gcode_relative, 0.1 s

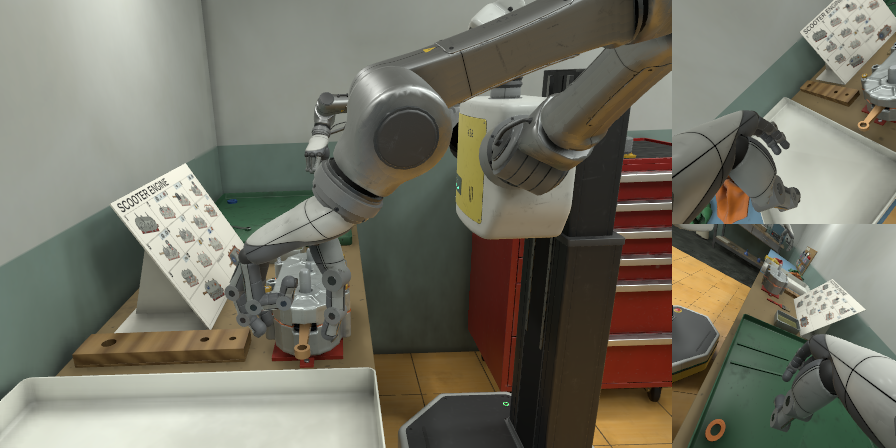R 477 -538 921, -2 2 -100, 35 94 2, 11, tips 16 31 122, 18 70 124, 7 47 80, -11 43 71. L 459 598 1002, 0 0 -100, -97 25 0, 58, tips 13 -14 134, 26 -88 135, 7 -88 135, -11 -44 71. Base. Camera 405 1033 1243, 2 -96 -30, -100 -1 -4

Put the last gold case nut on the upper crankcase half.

T1 G91 G1 X-5.3 Y-19.8 Z-7.9 A0.2 B-0.1 C-1.7 S11.6
T2 G91 G1 X0.0 Y0.0 Z0.0 A0.0 B0.0 C0.0 S58.7
